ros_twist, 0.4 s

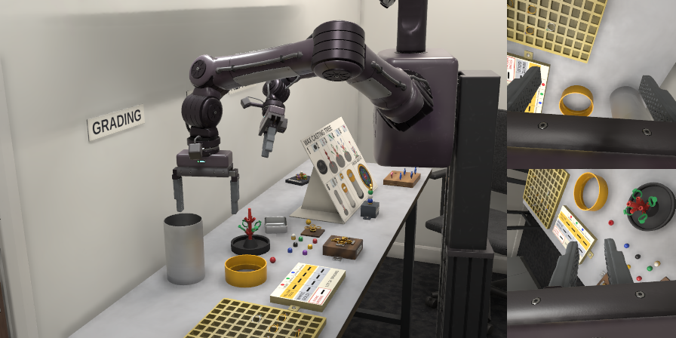R 440 -82 280, 2 69 -72, 40 -67 -63, 28. L 485 396 273, -1 0 -100, 100 0 -1, 110. Base. Camera 134 1566 696, 20 -94 -27, -98 -20 -2

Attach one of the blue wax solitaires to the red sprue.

right_twist: {linear: {x: -0.173, y: -0.221, z: 0.035}, angular: {x: 0.41, y: 0.03, z: -0.41}}
right_gripper: {position: 0.028}
left_twist: {linear: {x: -0.001, y: -0.002, z: 0.001}, angular: {x: 0.00, y: 0.00, z: 0.00}}
left_gripper: {position: 0.110}
cmd_vel: {linear: {x: 0.000, y: 0.000}, angular: {z: 0.000}}
